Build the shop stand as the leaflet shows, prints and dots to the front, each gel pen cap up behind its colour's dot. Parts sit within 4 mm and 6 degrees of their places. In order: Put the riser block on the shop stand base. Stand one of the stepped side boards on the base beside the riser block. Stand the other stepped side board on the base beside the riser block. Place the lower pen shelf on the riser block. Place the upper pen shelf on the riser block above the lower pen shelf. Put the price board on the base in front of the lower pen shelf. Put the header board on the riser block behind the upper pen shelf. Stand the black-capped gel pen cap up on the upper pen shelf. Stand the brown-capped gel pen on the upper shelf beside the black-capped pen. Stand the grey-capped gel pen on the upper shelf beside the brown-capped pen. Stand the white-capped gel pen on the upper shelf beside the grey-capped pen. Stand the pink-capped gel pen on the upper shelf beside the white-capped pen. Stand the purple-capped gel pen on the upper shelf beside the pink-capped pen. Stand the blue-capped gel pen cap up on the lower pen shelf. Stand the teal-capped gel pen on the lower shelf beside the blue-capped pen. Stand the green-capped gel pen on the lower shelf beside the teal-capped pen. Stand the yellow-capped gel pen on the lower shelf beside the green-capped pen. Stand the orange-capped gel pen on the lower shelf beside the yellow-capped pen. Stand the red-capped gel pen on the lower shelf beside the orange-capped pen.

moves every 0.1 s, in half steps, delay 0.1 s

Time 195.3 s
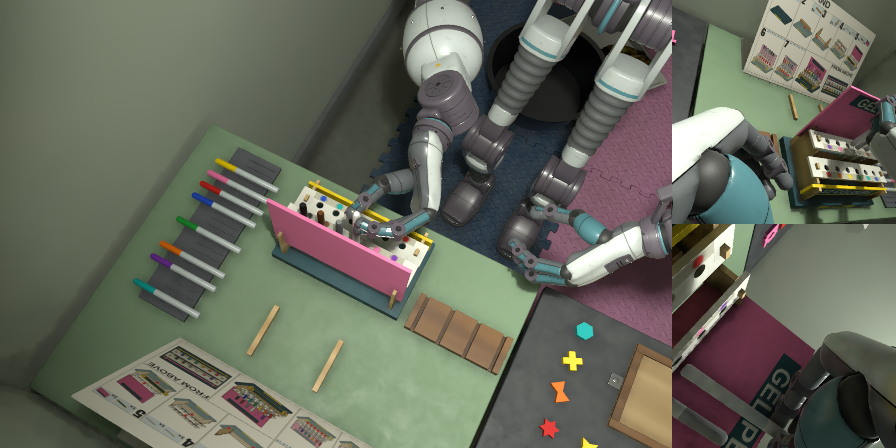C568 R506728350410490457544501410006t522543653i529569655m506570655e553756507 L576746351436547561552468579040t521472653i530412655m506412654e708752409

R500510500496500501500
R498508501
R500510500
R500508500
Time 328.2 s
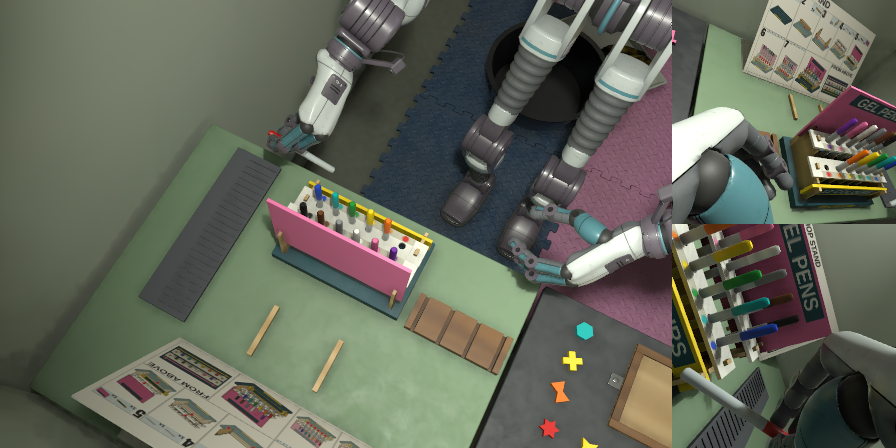C568 R476747396432573496483479404006t521543653i529569655m506569654e550749525 L576746351436547561552468579040t521472653i530412655m506412654e708752409

R593468444503486528500
R590470443502484532500
R584476442503484534500
R576478445501484535500
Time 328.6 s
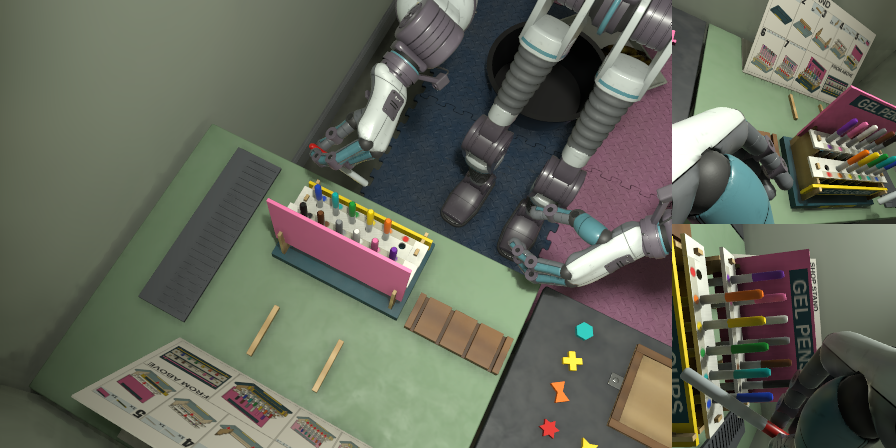C568 R494739384419558491497480402006t521543653i529569655m506569654e560754518 L576746351436547561552468579040t521472653i530412655m506412654e708752409

R567482447501482535500
R559486451501480535500
R554488453501480535500
R552488453501482535500
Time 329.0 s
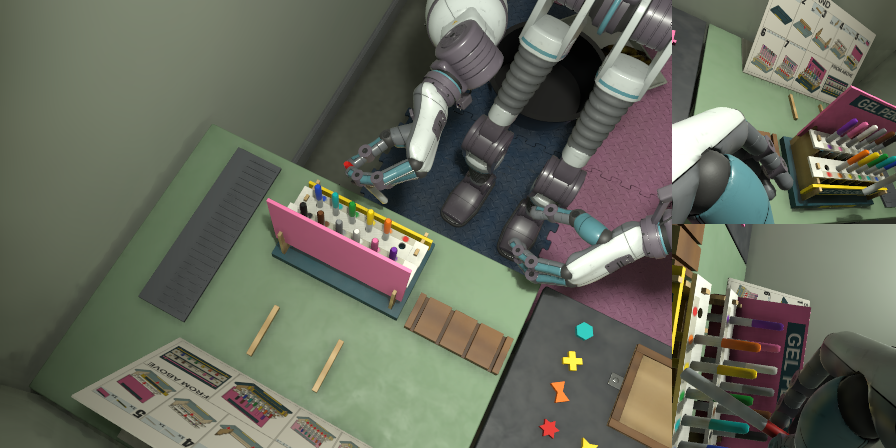C568 R507735373409537481513483402006t521543653i529569655m506569654e567755515 L576746351436547561552468579040t521472653i530412655m506412654e708752409

R550488454502482537500
R548490454502482537500
R546490455501480535500
R544490455500482533500
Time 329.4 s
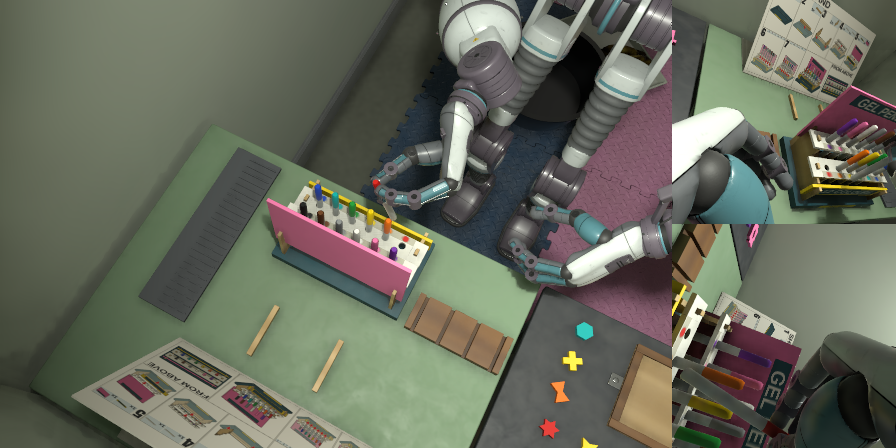C568 R517731363406513470529490405006t521543653i529569655m506569654e568756513 L576746351436547561552468579040t521472653i530412655m506412654e708752409

R539494459500484531500
R534500464499486527500
R526512474501488520500
R518520483500492515500e497498503
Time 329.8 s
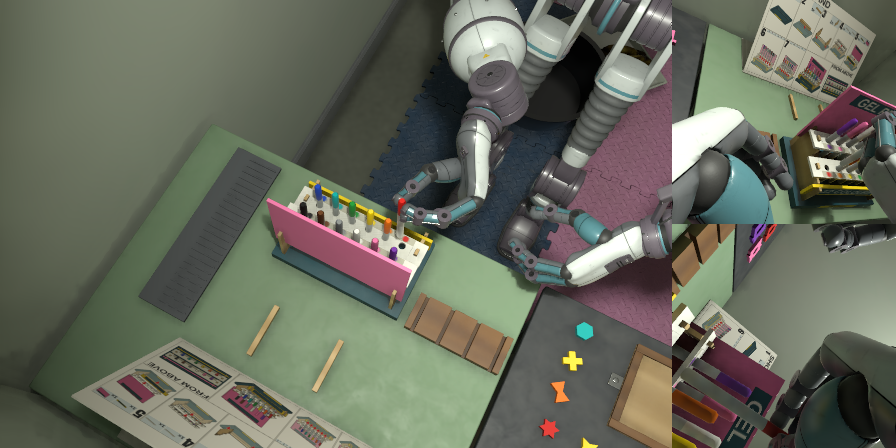C568 R525729355408494460540497408006t521543653i529569655m506569654e567757511 L576746351436547561552468579040t521472653i530412655m506412654e708752409

R510526489500494508500e503498505
R505524495e510498506
R502516499
hold
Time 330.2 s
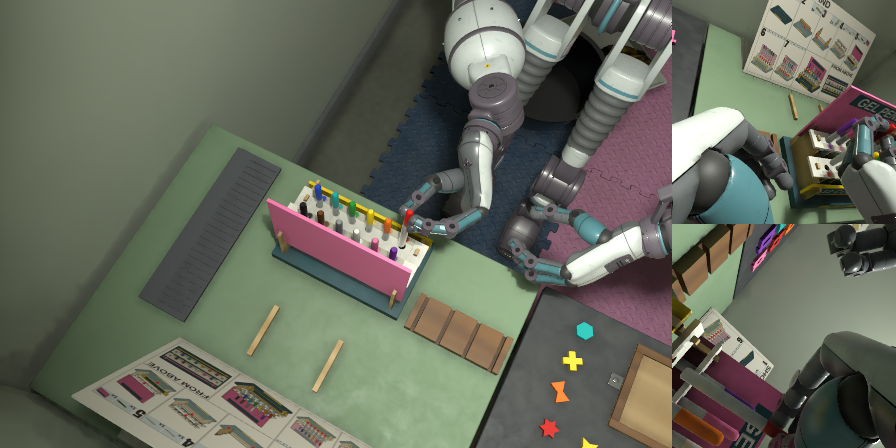C568 R527734352410490457543500410006t521543653i529569655m506569654e568756511 L576746351436547561552468579040t521472653i530412655m506412654e708752409

Rt504524491m500494497
hold
hold
hold
R502504501502500499500
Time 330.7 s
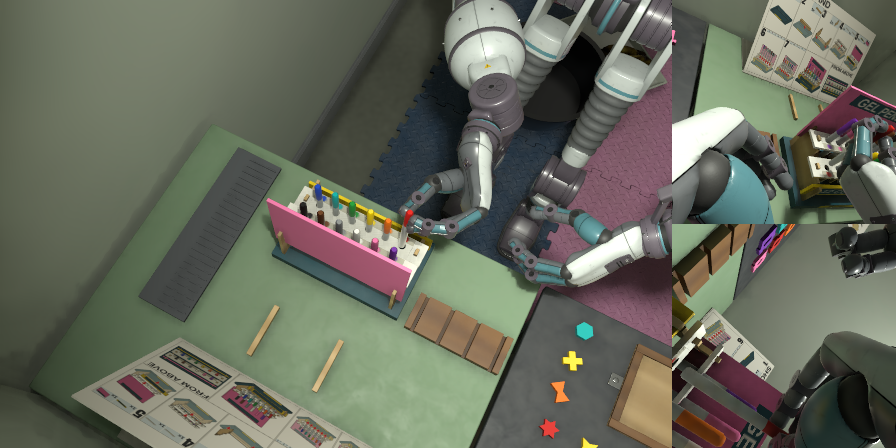C568 R527734353410490457543500410006t521543653i529569655m505570654e568756512 L576746351436547561552468579040t521472653i530412655m506412654e708752409

R502510501504500499500
R502512501
R501510502
R500510500
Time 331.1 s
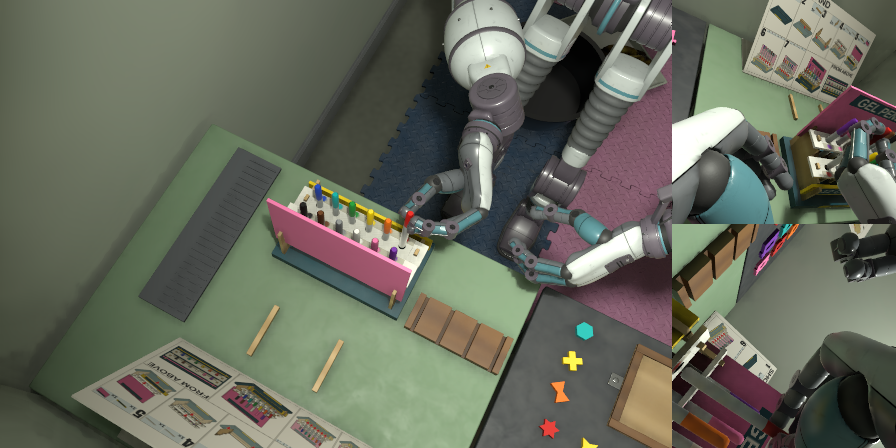C568 R527736353410491457543501410006t521543653i529569655m505570654e568756512 L576746351436547561552468579040t521472653i530412655m506412654e708752409

R500510500
R500510500
R500508500
hold
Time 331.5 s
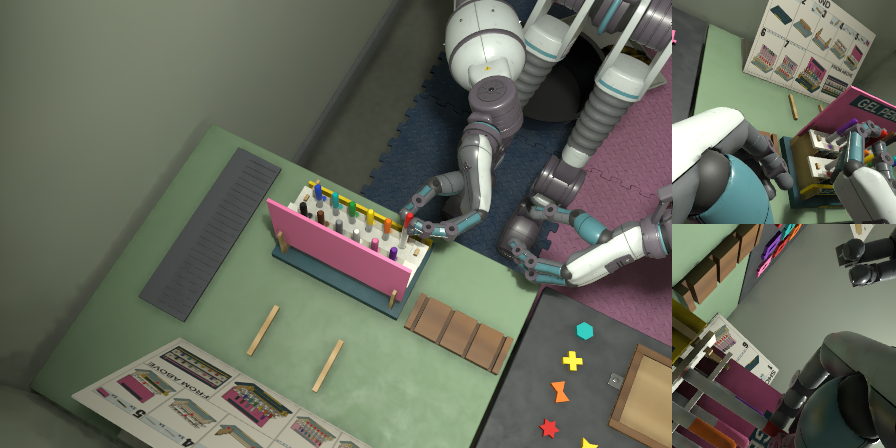C568 R528738353410491457543501410006t521543653i529569655m505570654e570756512 L576746351436547561552468579040t521472653i530412655m506412654e708752409

hold
hold
R501512502499500498500
R501526502
R501540502
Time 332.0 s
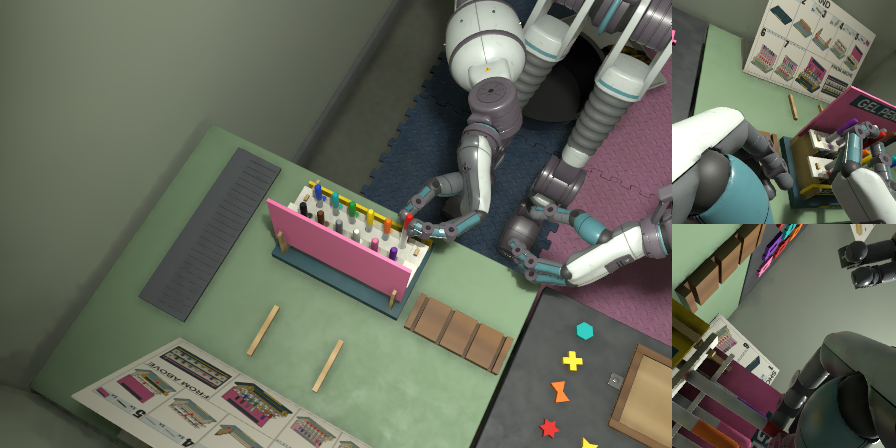C568 R527739353410491457543501410006t521543653i529569655m505570654e571756513 L576746351436547561552468579040t521472653i530412655m506412654e708752409

R500542500e524500504
R500544500e499500504
R500542500e475498507
R498532501e476498504
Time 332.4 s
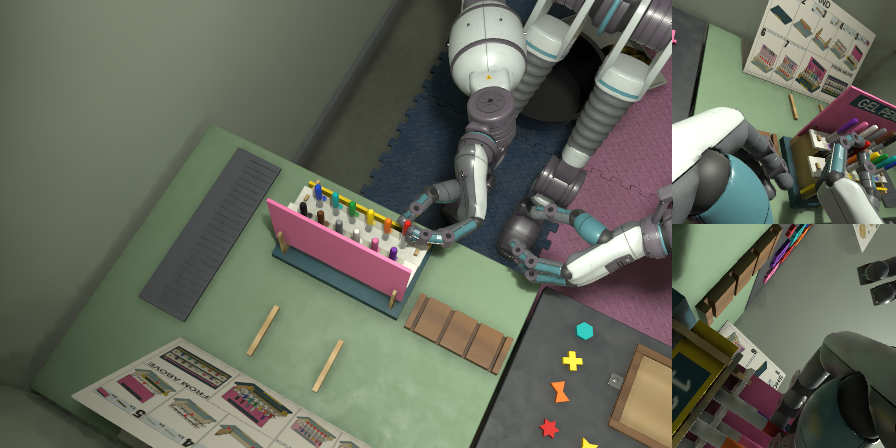C568 R528747353410492457543500410006t521543653i529569655m505570654e575756514 L576746351436547561552468579040t521472653i530412655m506412654e708752409

R498522501
R500512500
hold
hold
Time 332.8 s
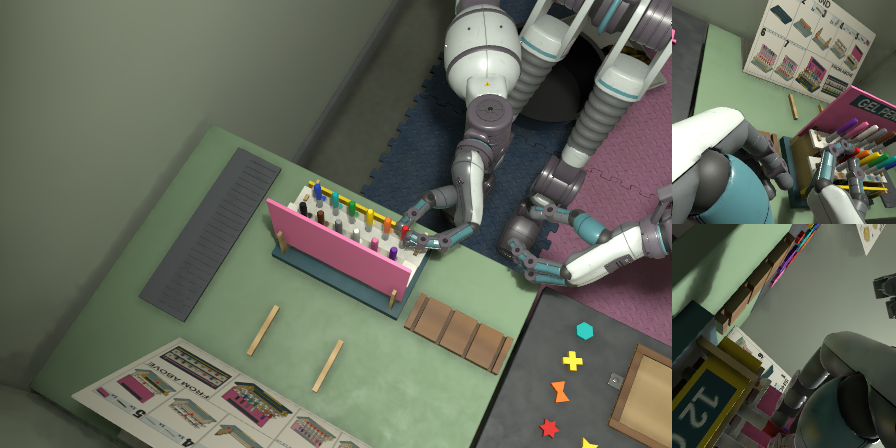C568 R527752353410491457543500410005t521543653i529569655m505570654e572756514 L576746351436547561552468579040t521472653i530412655m506412654e708752409

hold
Rt503518494i500488495m501495498
Rt501506498i500496498m500498499
Rt500499500i500501500m500501500
hold
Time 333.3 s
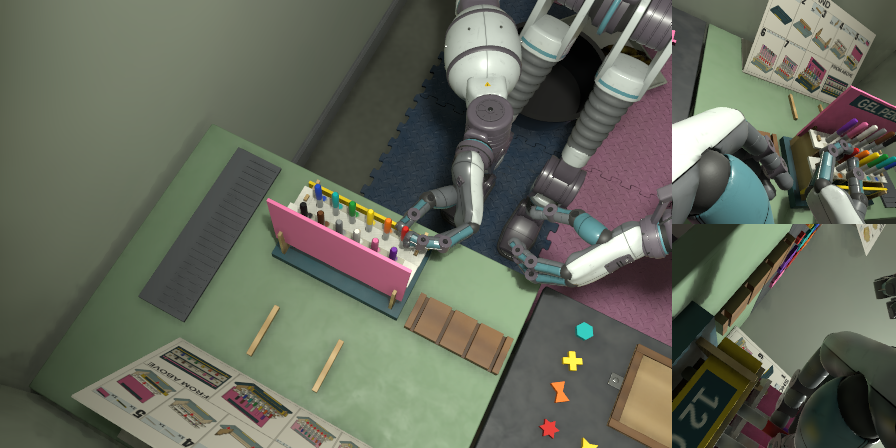C568 R527752353410492457543500410006t521543653i530570655m506570654e572756514 L576746351436547561552468579040t521472653i530412655m506412654e708752409

Rm500501500
Rt500500499i500501500m500501500
Rt500498500i500503500m500503500
Rt500493500i500509500m500507500
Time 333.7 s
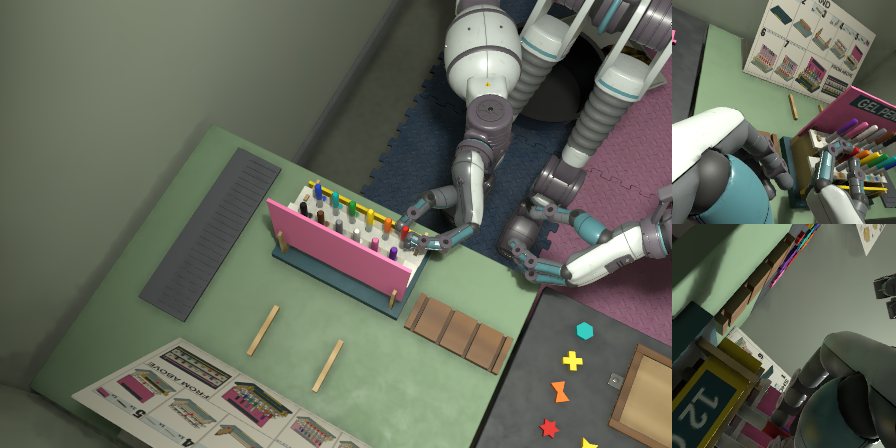C568 R527752353410492457543500410010t521541653i530571655m505571654e572756514 L576746351436547561552468579040t521472653i530412655m506412654e708752409

Rt500490500i500511499m500510500
R502500501t500490500i500511499m500511500
R512498505t500490500i500510500m500511500
R524496512t500490500i500510500m500511500
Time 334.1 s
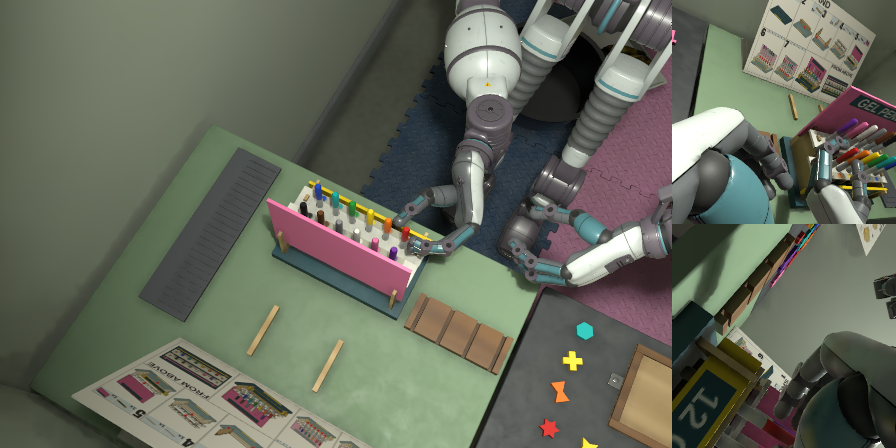C568 R527752353410491457543500410030t521532653i530583654m505582654e572756514 L576746351436547561552468579040t521472653i530412655m506412654e708752409

R535494522i500507500
R535492532502500499500t500497500i500504500
R518488543503498495500
R496484555504496493500
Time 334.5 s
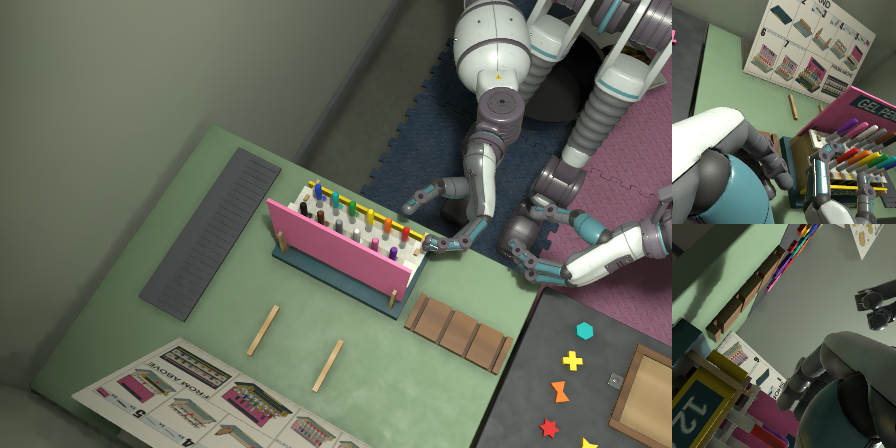C568 R533751357410492457543501410050t521522653i530593654m505593654e576754518 L576746351436547561552468579040t521472653i530412655m506412654e708752409

R478478572504494493500
R471474584505494495500
R481468584502498499500
R495462574497504505500
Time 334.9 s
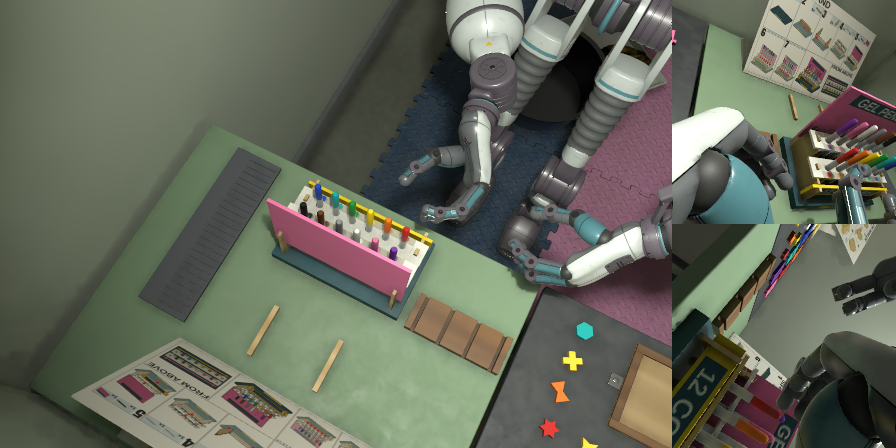C568 R531747371412498453547501412050t521523653i530593654m505593654e569747533 L576746351436547561552468579040t521472653i530412655m506412654e708752409

R508464554494508508500e550472547
R512472536492508510500
R509484518
hold
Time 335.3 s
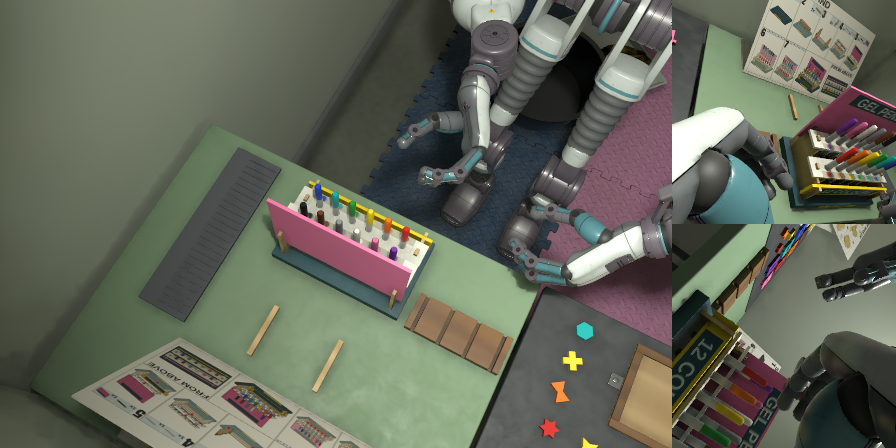C568 R531741382411494455545501411050t521523653i530593654m505593654e574741544 L576746351436547561552468579040t521472653i530412655m506412654e708752409

hold
hold
hold
hold
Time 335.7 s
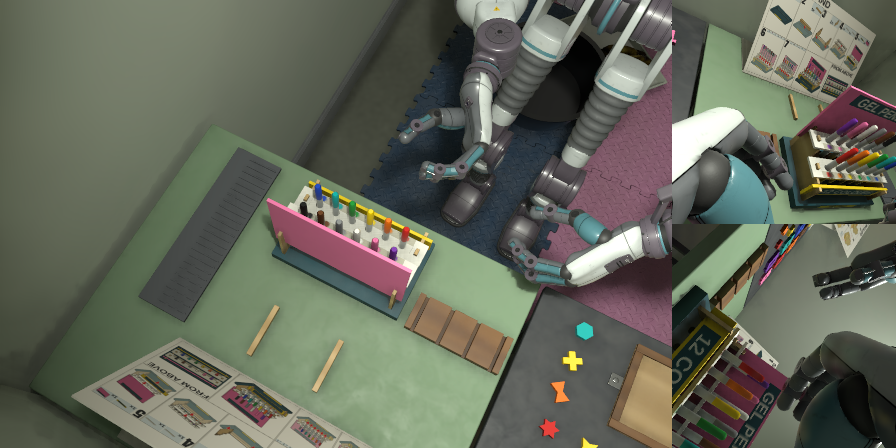C568 R531740384410492457543500410050t521523653i530593654m505593654e576740545 L576746351436547561552468579040t521472653i530412655m506412654e708752409

hold
hold
hold
hold
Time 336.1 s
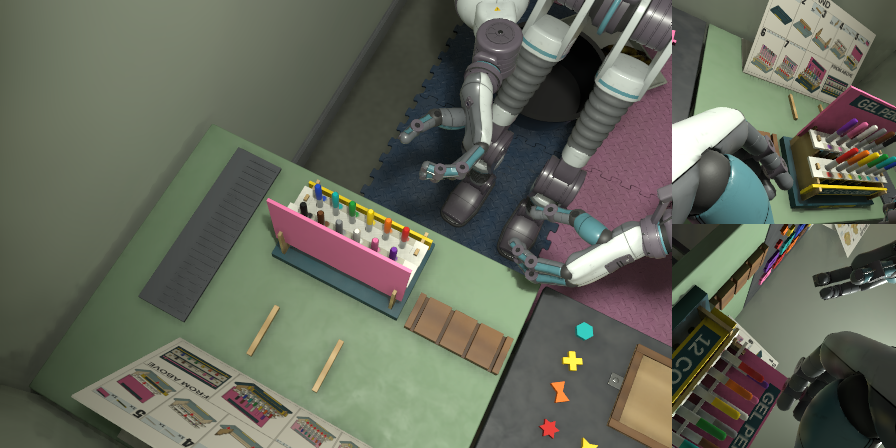C568 R532740384410492457543501410050t521523653i530593654m505593654e576740545 L576746351436547561552468579040t521472653i530412655m506412654e708752409

hold
hold
hold
hold
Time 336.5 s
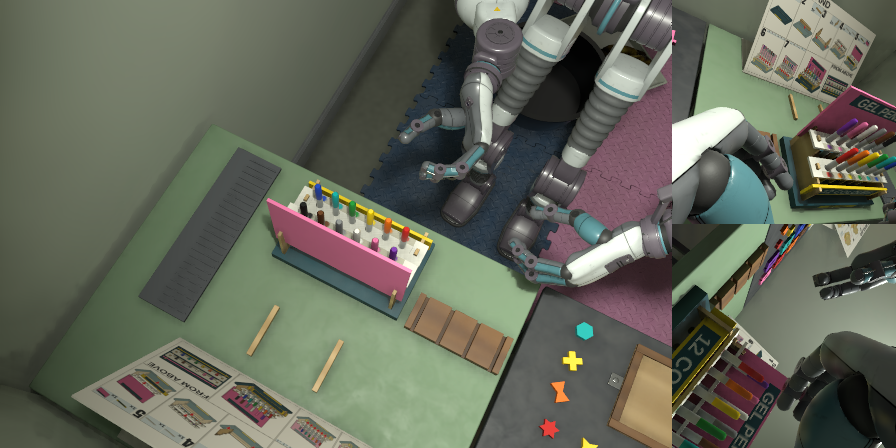C568 R532740384410492457543501410050t521523653i530593654m505593654e576740545 L576746351436547561552468579040t521472653i530412655m506412654e708752409

done
